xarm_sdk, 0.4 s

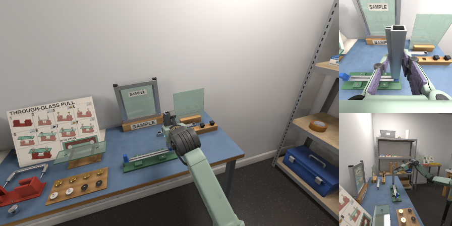R 699 -416 192, 90 -18 -41, -19 -98 0, 33. Base. Camera 170 -187 616, 78 -35 -52, -45 -89 -8
arm.set_servo_cartesian([699.4, -415.6, 192.0, 179.8, -65.9, -10.9])
arm.set_gripper_position(231)
base.move(0.0, 0.0, 0.0)

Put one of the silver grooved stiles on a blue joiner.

arm.set_servo_cartesian([699.3, -415.7, 181.6, 180.0, -66.1, -11.1])
arm.set_gripper_position(0)
base.move(0.0, -0.2, 0.0)
